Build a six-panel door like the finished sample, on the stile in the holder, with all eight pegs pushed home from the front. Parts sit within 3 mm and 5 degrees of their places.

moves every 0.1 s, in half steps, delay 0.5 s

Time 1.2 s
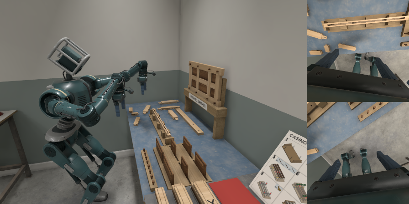C519 R445606506500600500490500400110e420583443 L479597587500600500491500400110e433573638

hold
L500500502
L497496510500500496500
L490488527499502490500
L481482542501504484500
L472478554502504480500e457494560
L465474563502504478500e442490571
L455476568504504476500e432494574
L447480568506506473500e424500572
L443484563506506475500e417502569
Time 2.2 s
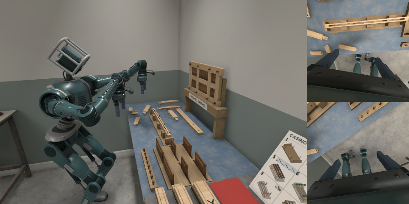C519 R445606506500600500490500400110e420583443 L477595592507600500489501401110e430573644

L440490555506504477500e418504559
L445496545507504481500e426508548
L455500534507504485500
L468500523505502490500
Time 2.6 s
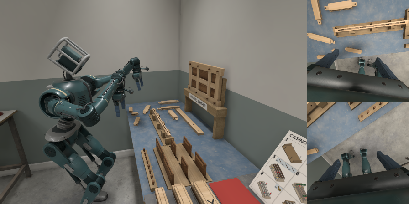C519 R445606507500600500490500400110e420583443 L469590604523597502487505401110e416572659

L481502512
hold
hold
hold
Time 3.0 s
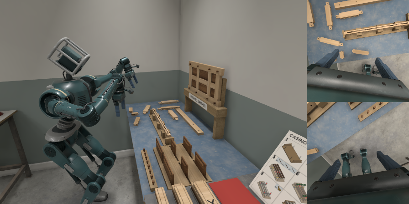C519 R445606507500600500490500400110e420582443 L456588616540592506485513402110e400573669

R500500498
R503496488500500498500
R506490471500498494500
R508484451497498488500e471482460
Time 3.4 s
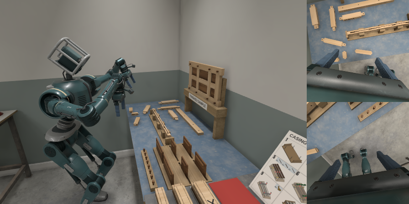C519 R445606506500600500490500400110e420582443 L454588617542591507485514402110e397574670

R509480433497498484500e458472447
R507474419497498482500e445472438
R503470407494496480500e435476435
R496466400492496479500e425476436
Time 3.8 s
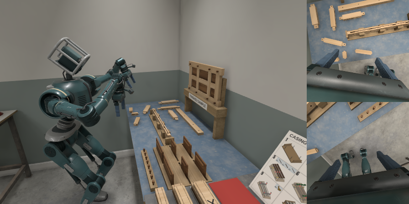C519 R446605505501600500491500400110e419582441 L454588617541591507485514402110e397574670

R490464397490496479500e414482435
R482466399490496479500e409486441
R476468406490496481500e408488449
R473474414489498483500e410494457
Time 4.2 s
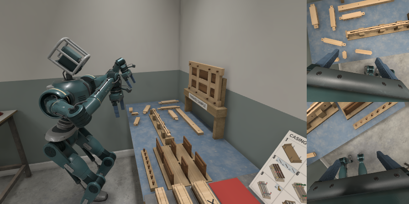C519 R447601490512599498492499400110e408577429 L454588617541591507485514402110e398574670

R472478424489498485500e419498468
R473482440491498489500e430502476
R478486456493498491500e445500484
R486494471496500494500
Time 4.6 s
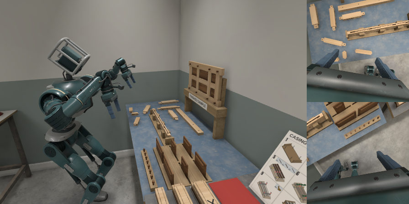C519 R445593469528596492495493400110e389574416 L454588617541591507485514402110e398574670

R493496485
R498498494
hold
hold
